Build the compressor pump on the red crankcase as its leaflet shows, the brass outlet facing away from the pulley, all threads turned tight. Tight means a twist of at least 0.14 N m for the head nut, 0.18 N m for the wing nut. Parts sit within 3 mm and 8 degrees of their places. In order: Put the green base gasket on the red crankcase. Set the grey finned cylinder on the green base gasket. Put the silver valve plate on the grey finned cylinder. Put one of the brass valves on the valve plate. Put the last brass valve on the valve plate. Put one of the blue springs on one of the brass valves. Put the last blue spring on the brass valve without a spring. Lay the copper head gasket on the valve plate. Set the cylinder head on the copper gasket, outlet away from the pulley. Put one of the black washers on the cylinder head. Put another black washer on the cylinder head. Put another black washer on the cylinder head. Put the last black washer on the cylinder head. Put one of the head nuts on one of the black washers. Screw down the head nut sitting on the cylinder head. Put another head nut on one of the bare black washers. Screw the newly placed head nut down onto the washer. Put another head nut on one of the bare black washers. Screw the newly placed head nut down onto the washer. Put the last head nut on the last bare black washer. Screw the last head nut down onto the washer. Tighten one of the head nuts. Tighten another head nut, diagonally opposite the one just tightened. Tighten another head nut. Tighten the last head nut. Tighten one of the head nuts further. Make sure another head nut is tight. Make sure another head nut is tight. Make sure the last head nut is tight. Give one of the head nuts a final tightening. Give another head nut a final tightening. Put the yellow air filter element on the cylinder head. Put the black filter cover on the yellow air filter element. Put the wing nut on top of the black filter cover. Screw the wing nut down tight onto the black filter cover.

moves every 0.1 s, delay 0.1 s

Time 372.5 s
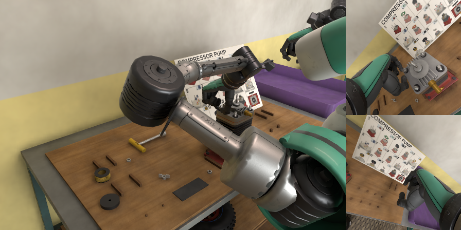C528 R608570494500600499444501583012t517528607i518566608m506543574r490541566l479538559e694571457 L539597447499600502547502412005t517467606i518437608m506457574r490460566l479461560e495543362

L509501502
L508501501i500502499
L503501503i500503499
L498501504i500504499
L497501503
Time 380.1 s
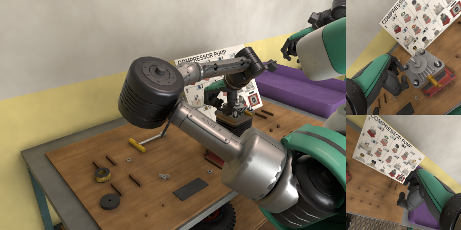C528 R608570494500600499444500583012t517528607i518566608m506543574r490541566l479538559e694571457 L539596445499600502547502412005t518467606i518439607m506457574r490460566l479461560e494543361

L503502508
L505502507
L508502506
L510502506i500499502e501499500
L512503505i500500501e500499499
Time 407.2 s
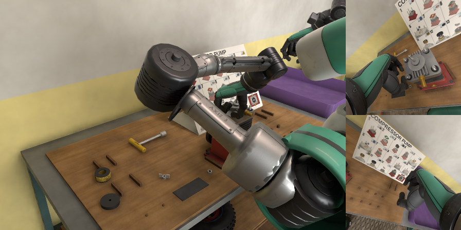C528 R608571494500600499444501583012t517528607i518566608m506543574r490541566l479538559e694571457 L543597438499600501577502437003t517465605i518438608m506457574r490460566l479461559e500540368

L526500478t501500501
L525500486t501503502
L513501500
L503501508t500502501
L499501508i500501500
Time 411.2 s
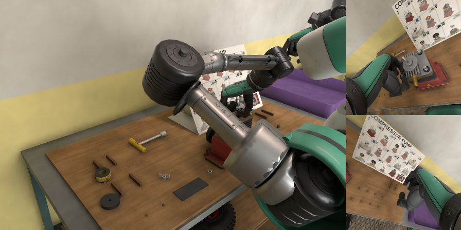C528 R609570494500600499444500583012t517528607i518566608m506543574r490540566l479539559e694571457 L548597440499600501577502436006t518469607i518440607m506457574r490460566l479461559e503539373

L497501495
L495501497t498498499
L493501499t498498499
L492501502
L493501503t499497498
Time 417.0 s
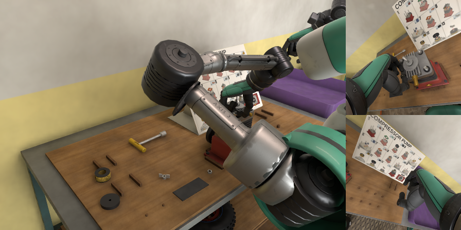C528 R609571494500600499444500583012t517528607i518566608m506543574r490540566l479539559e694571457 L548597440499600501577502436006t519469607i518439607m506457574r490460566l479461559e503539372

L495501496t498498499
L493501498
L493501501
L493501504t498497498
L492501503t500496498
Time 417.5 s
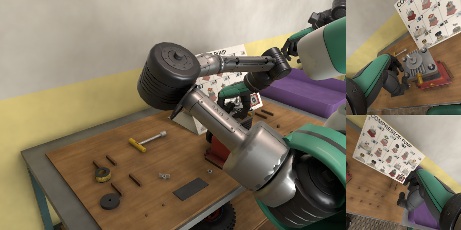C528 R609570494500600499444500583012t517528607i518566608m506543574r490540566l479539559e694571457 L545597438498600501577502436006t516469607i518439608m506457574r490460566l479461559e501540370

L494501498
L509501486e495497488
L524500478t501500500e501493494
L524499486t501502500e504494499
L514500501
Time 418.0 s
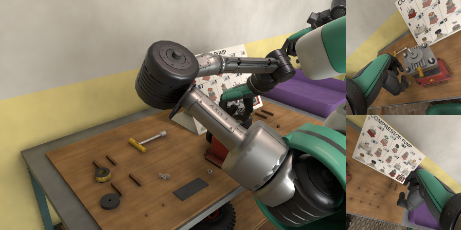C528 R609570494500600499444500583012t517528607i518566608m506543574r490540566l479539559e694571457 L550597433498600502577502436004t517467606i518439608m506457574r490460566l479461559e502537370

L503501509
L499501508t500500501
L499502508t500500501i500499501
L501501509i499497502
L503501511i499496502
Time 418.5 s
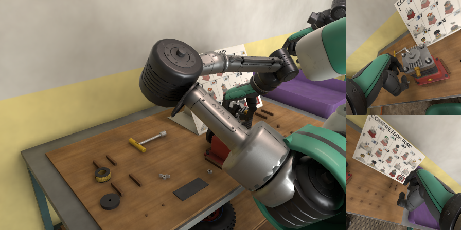C528 R608570494500600499444500583012t517528607i518566608m506543574r490540566l479539559e694571457 L549597434498600501577502437003t517468607i518442607m506457574r490460566l479461559e502538371

L506501512i499495502
L508502513i499494502
L509502514i499494502
L504502518i499495502
L497503516
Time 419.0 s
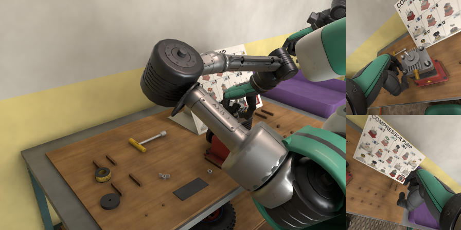C528 R608571494500600499444501583012t517528607i518566608m506543574r490540566l479539559e694571457 L550597439499600501577502437007t517467607i517435609m506457574r490460566l479461559e504538373

L493500506i500502500
L495499497i501503499
L497499494i500504498
L498501495
L496501497
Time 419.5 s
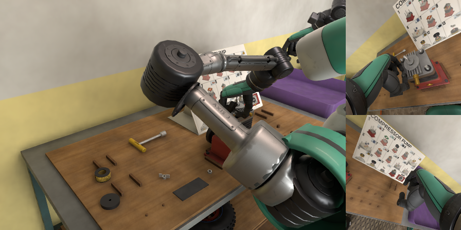C528 R609570494500600499444500583012t517528607i518566608m506543574r490540566l479539559e694571457 L548597439498600501577502436007t518470607i518438608m506457574r490460566l479461559e502539372

L494501499t499497499
L493501501t499496498
L493501502
L492501501t500494497
L494501498
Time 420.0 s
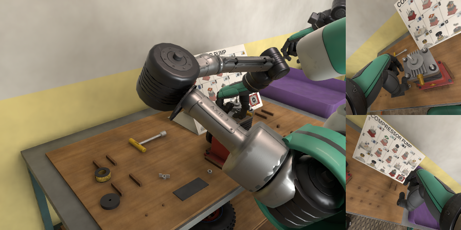C528 R609570494500600499444500583012t517528607i518566608m506543574r490540566l479539559e694571457 L544597438498600501577502436006t516469607i518438608m506457574r490460566l479461559e500540369

L509500487e495498489
L524500478t501500500e501493494
L524500486t501502501
L513501501
L503501508t500502501
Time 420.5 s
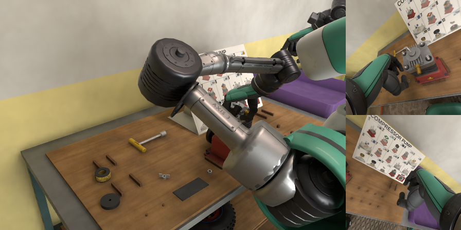C528 R609570494500600499444500583012t517528607i518566608m506543574r490540566l479539559e694571457 L550597433498600501577502437004t518467606i518438608m506457574r490460566l479461559e502537370

L499501508
L500502509
L501502509i500499501
L504502509
L507502509
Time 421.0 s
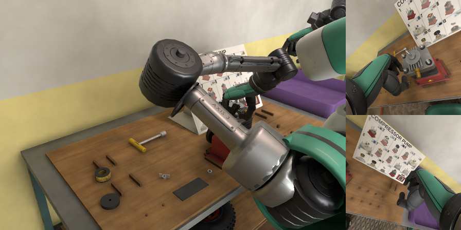C528 R608570494500600499444500583012t517528607i518566608m506543574r490540566l479539559e694571457 L549597436499600501578502437006t518468606i518437608m506457574r490460566l479461559e503538372

L508501506
L507501503
L501501501i500503499
L496501501i500504499
L495501500
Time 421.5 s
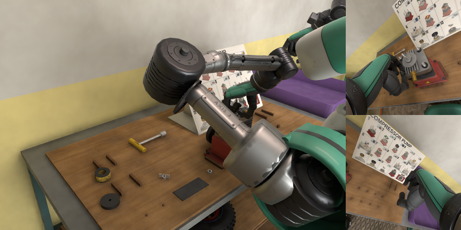C528 R609570494500600499444501583012t517528607i518566608m506543574r490540566l479539559e694571457 L550597438499600501577502437006t518468606i518437608m506457574r490460566l479461559e503538373

Li500503499
Li500501500
Li500499500
Li500499500
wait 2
L501500506
L500500510
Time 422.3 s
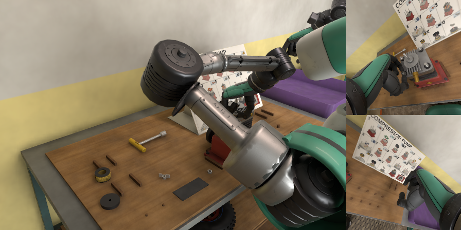C528 R609570494500600499444500583012t517528607i518566608m506543574r490540566l479539559e694571457 L549597439499600501577502436005t518468606i518438608m506457574r490460566l479461559e503539372

L500500506
L499501499
L496501496t500498499
L495501496
L494501497
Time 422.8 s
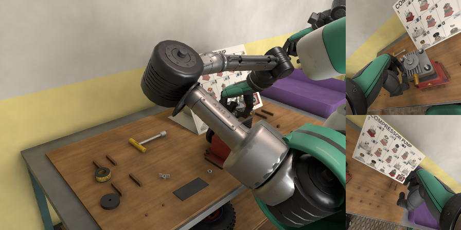C528 R609571494500600499444501583012t517528607i518566608m506543574r490540566l479539559e694571457 L548597439499600501577502436007t518470607i518438608m506457574r490460566l479461559e502539372

L493501499t499497498
L492501502t499496498
L492501504
L490502503t499494497
L493502500e492500486
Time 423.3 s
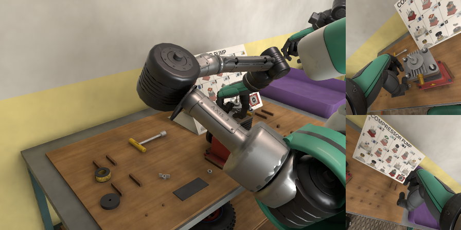C528 R609570494500600499444500583012t517528607i518566608m506543574r490540566l479539559e694571457 L544597438498600501577502436006t516468607i518438608m506457574r490460566l479461559e500540369

L510501488t502496498
L526500478t501501500
L524500484t501502501
L512500499
L502501507t500501501
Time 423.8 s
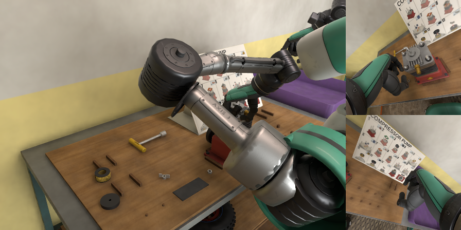C528 R609570494500600499444500583012t517528607i518566608m506543574r490540566l479539559e694571457 L550597433498600501577502437004t518467606i518438608m506457574r490460566l479461559e502538370

L498501508
L499502509t500501500
L501502510
L504502510i499497502
L506502511
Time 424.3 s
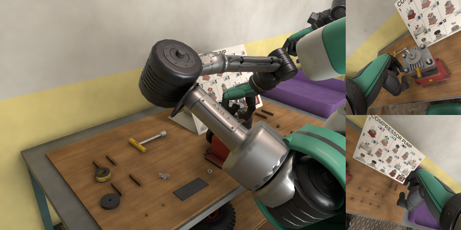C528 R608570494500600500444500583012t517528607i518566608m506543574r490540566l479539559e694571457 L549596435498600501578502437004t518468606i518440607m506457574r490460566l479461559e502538371

L508502512i499497502
L510502512
L506503511
L499503506
L495501500
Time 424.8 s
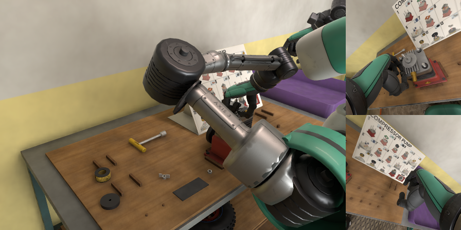C528 R609571495500600499444501583012t517528607i518566608m506543574r490540566l479539559e694571457 L550597439498600501577502437006t518468606i517436609m506457574r490460566l479461559e503539373

Li500502499
hold
hold
hold
hold
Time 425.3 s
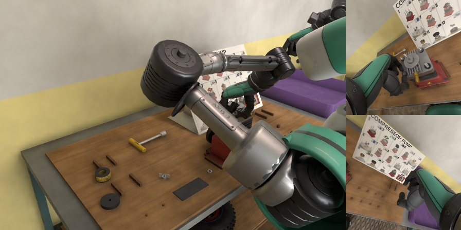C528 R609570494500600499444500583012t517528607i518566608m506543574r490540566l479539559e694571457 L549597438499600501577502436006t518468606i518438608m506457574r490460566l479461559e503539372

hold
hold
hold
Lt500501500i500500499
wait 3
L502499500
L502496500
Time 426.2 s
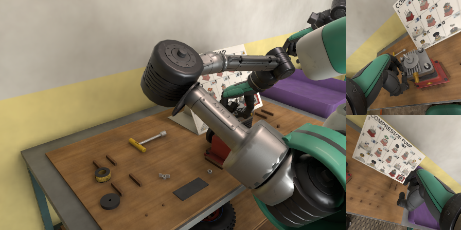C528 R609570494500600499444501583012t517528607i518566608m506543574r490540566l479539559e694571457 L549597438499600501577502437007t518469606i518437607m506457574r490460566l479461559e503539372

L502491500
L502486500
L502485500e497494489
L502488500
L501493500
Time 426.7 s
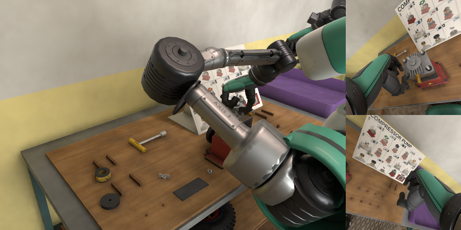C528 R609570494500600499444501583012t517528607i518566608m506543574r490540566l479539559e694570457 L549591438498600501577502437007t518469606i518437607m506457574r490460566l479461559e504536371

hold
hold
L502500501
hold
hold
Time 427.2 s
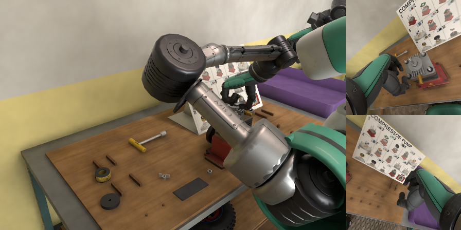C528 R609571494500600499444501583012t517528607i518566608m506543574r490540566l479539559e694571457 L549590439499600501577502437007t518469606i518437607m506457574r490460566l479461559e504536371

hold
R497500496i500499500 L497500497
R491499491 L491498492
R480498481500499500500 L480495485500501500500
R471496473500498500500 L472493478
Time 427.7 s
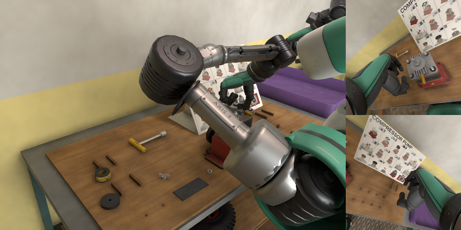C528 R605570491500600499443500582012t517528607i518565608m506543574r490540566l479539559e692569459 L545589436498600501577502436007t518469606i518437607m506457574r490460566l479461559e500537366

R463495467 L464491473500502500500
R459494464500498500500 L460490470499502500500e473514439
R458494463500498500500 L457489469499502500500
R458493463500498501500e453471521 L458489468499502500500
R458494463500498501500e451469517 L458489468499502500500
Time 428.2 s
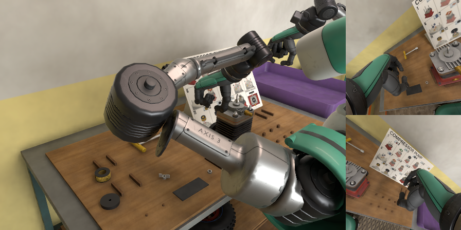C528 R584566473500600500441500581012t517528607i518565608m506543574r490540566l479539559e675559469 L524583421499600501575501433007t518469606i518437607m506457574r490460566l479461559e489544340

R458495463500497501500 L458489469499502500500
R459497463500497500500 L458489469499502500500
R459498463500497500500 L458490469499502500500
R459499463500497501500e442474501 L458490469499502500500
R458500462500497501500e442474496 L458489469499502500500
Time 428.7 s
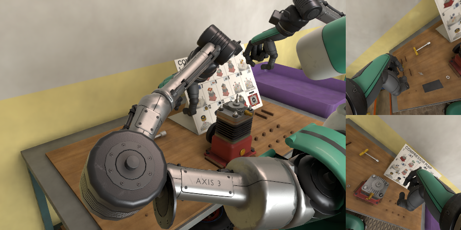C528 R561564454500600500437500578012t517528607i518565608m506543574r490540566l479539559e651547473 L502578405500600500572500431007t518469606i518437607m506457574r490460566l479461559e488557315

R459504462500497501500e442477492 L458488468500502500500
R460509463500497501500e444482490 L459488469500502500500
R464521466500497501500 L462490471
R469532471500497501500 L467492475499501500500
R478544479500497501500 L477495482499501500500
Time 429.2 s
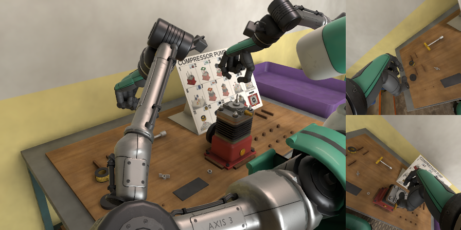C528 R541572436500600501433499575012t517528607i518565608m506543574r490540566l479539559e628541470 L481572390501600500570500428007t518469606i518437607m506457574r490460566l479461559e492566300

R485551485 L486496490
R491556489500498501500e475515500 L495498496
R493557491500498501500e477514499 L500499499500500501500
R493557491
R493556491500498501500
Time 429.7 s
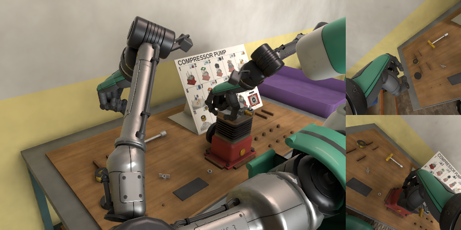C528 R535599430499600501431499572012t517528607i518565608m506543574r490540566l479539559e619549471 L477571387500600500569500428007t518469606i518437607m506457574r490460566l479461559e493568298

R493557491
R493556492500498500500e472522495
R494552493e474519494
R496546494e477518494
R499535496e483516496
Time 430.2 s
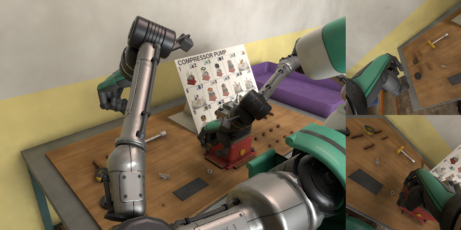C528 R531626426499600501429499571012t517528607i518565608m506543574r490540566l479539559e609559470 L477571387500600500569500428007t518469606i518437607m506457574r490460566l479461559e493568298

R501522499e488510496
R501510501500500501500
hold
hold
hold
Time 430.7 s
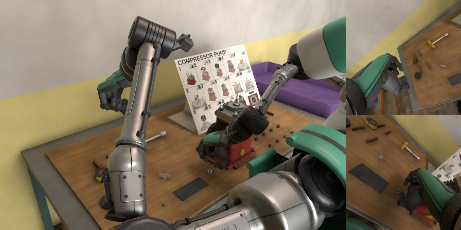C528 R531632425499600501429498570012t517528607i518565608m506543574r490540566l479539559e607562470 L477571387500600500569500428007t518469606i518437607m506457574r490460566l479461559e493568298

hold
R502505500
R502511500
R501518500
R501520501
R501516501
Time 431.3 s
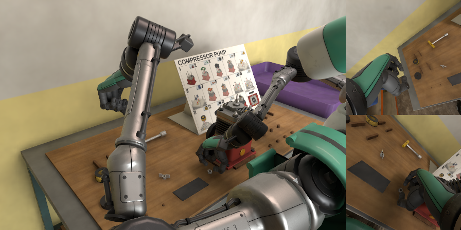C528 R530637425499600501429498570012t517528607i518565608m506543574r490540566l479539559e606565470 L477571387500600500569500428007t518469606i518437607m506457574r490460566l479461559e493568298

R502511500
R502505500
hold
hold
R501501500
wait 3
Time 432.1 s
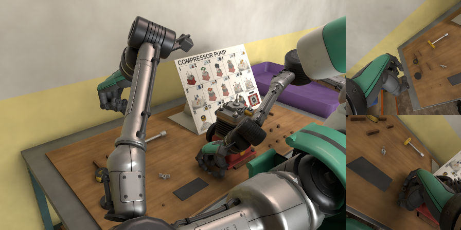C528 R531640426499600501429498570012t517528607i518565608m506543574r490540566l479539559e606567470 L477571387500600500569500428007t518469606i518437607m506457574r490460566l479461559e493568298

hold
R502501500
R502502500
hold
R501502500
R501503500
Rt500501500
Ri500501500
hold
hold
Ri499500500
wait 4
R502502501t500503501i500498501
Rt500505500i500496500
Ri500495500
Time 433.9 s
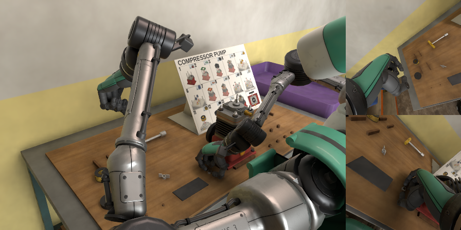C528 R531641426499600501429498570008t517530607i518564608m506543574r490540566l479539559e606567470 L477571387500600500569500428007t518469606i518437607m506457574r490460566l479461559e493568298

Ri500495500
Ri500495500
Rt500501500i500495500
Rt500502500i500495500
Rt500499500i500499500
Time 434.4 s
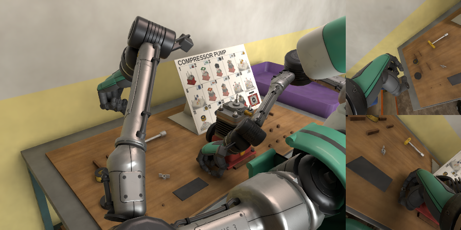C528 R530641426498600501429498571002t517533606i518559608m506543574r490540566l479539559e606567470 L477571387500600500569500428007t518469606i518437607m506457574r490460566l479461559e493568298

R502502499t501501499i501498499m500500499r500500499l500501499
Rt501504497i501496497m500500497r500500497l500500497
Rt501504498l501500497
R502501500500499500500t500505498i500495498m500500497r500500497l501501497
Rm500500497r500500497l501501497
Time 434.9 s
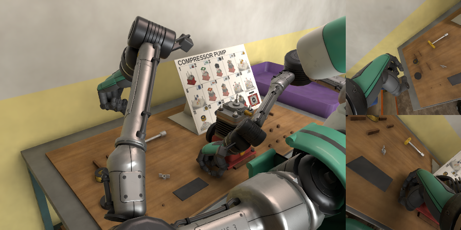C528 R531641426499600501429498570002t518534605i518558607m506543571r490540563l479539556e606567470 L477571387500600500569500428007t518469606i518437607m506457574r490460566l479461559e493568298

Rm500500497
R501502500i501495498m500500497r500500497l500500498
hold
Rm500500497r499501497l500501498
hold
hold
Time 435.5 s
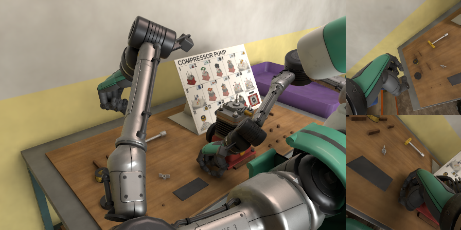C528 R531641426499600501429498570002t518534606i518558607m506543566r490541558l479540552e606567470 L477571387500600500569500428007t518469606i518437607m506457574r490460566l479461559e493568298

Rm500501498r500501498l500501499
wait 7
R502500500
hold
R501498500
R501495500
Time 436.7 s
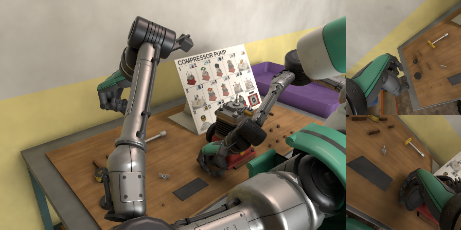C528 R531641425499600501429498570002t517534606i518558608m506544563r490542556l478542551e606567470 L477571387500600500569500428007t518469606i518437607m506457574r490460566l479461559e493568298

R501490500
R502485500
R502473501
R502462501e500482496
R501452500e502476496
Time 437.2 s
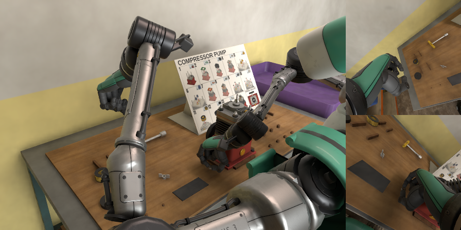C528 R531632426499600501429498570002t517534606i518558608m506544563r490542556l478542551e608562471 L477571387500600500569500428007t518469606i518437607m506457574r490460566l479461559e493568298

R501447500e502473494
R502444500
R502444500
R502444501
R503445502500501500500
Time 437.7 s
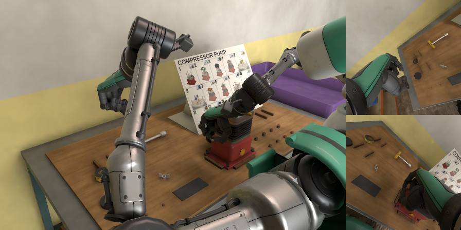C528 R531604426499600501429498570002t517534606i518558608m506544563r490542556l478542551e613550469 L477571387500600500569500428007t518469606i518437607m506457574r490460566l479461559e493568298

R510447507500503500500e506478493
R519453513500505500500e514479496
R530465523500508500500
R539478529500510500500
R545490534500511500500
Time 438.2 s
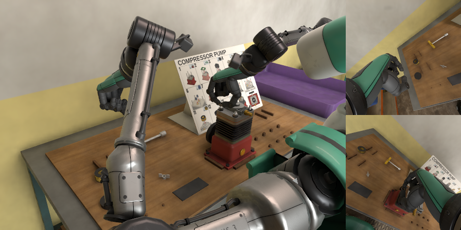C528 R539581432498600501435498576002t517534606i518558608m506544563r490542556l478542551e626544471 L477571387500600500569500428007t518469606i518437607m506457574r490460566l479461559e493568298

R546498535500512499500
R546502535500513499500e537506506
R543505532500512499500e536505503
R531516523501508499500e523508503
R517527512500504499500
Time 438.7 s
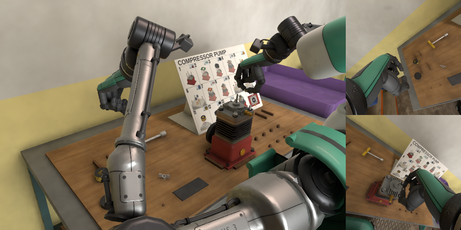C528 R560580449499600501451498587002t517534606i518558608m506544563r490542556l478542551e648549474 L477571387500600500569500428007t518469606i518437607m506457574r490460566l479461559e493568298

R506527504
R502520501
R501511499
hold
hold
